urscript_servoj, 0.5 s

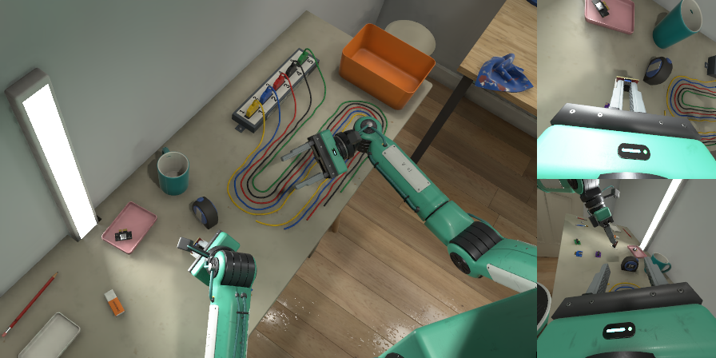R joints 35 3 -22 59 -85 83 62, 636 47 169, -17 97 -17, 84 23 49, 64. L joints -3 22 -13 115 -1 -73 -118, 539 299 82, 61 14 -78, 55 -78 29, 12. Torso joints 798. Camera 74 443 1219, 45 -27 -85, -32 -94 13
servoj([0.6084, 0.0489, -0.3906, 1.0245, -1.4857, 1.4446, 1.0791]) # right
rq_move(107) # right
servoj([-0.0534, 0.3758, -0.2307, 2.0085, -0.0117, -1.2777, -2.0556]) # left
rq_move(227) # left
set_torso([0.798])

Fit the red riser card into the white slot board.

servoj([-0.1182, 0.3927, -0.3838, 1.9404, -0.4709, -1.1726, -2.0221]) # left
rq_move(255) # left
